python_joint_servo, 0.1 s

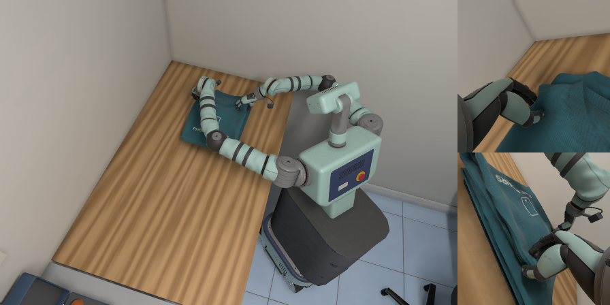R joints 106 30 -66 85 88 -65 36, 593 133 857, 14 7 -99, 46 88 13, 25, tips 13 23 104, 17 59 105, 4 61 105. L joints 98 60 -61 64 94 -83 76, 756 293 856, -3 -20 -98, -93 -35 10, 16, tips 13 -28 103, 17 -56 105, 3 -57 105. Torso joints 89. Base. Camera -257 792 2061, 46 -32 -83, -51 -86 5
right.servo_j([1.856, 0.522, -1.155, 1.491, 1.534, -1.136, 0.627])
right.gripper.move(0.025)
right.move_thumb(0.013, 0.023, 0.104)
right.move_index(0.017, 0.059, 0.105)
right.move_middle(0.004, 0.061, 0.105)
left.servo_j([1.705, 1.054, -1.057, 1.119, 1.642, -1.449, 1.319])
left.gripper.move(0.016)
left.move_thumb(0.013, -0.028, 0.103)
left.move_index(0.017, -0.056, 0.105)
left.move_middle(0.003, -0.057, 0.105)
torso.move(0.089)
base.move(0.000, 0.000, 0.000)

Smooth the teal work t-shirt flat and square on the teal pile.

right.servo_j([1.857, 0.515, -1.155, 1.479, 1.535, -1.136, 0.622])
right.gripper.move(0.000)
right.move_thumb(0.015, 0.041, 0.098)
right.move_index(0.017, 0.048, 0.102)
right.move_middle(0.004, 0.055, 0.103)
left.servo_j([1.704, 1.059, -1.057, 1.131, 1.643, -1.452, 1.327])
left.gripper.move(0.022)
left.move_thumb(0.012, -0.022, 0.105)
left.move_index(0.018, -0.056, 0.105)
left.move_middle(0.003, -0.056, 0.105)
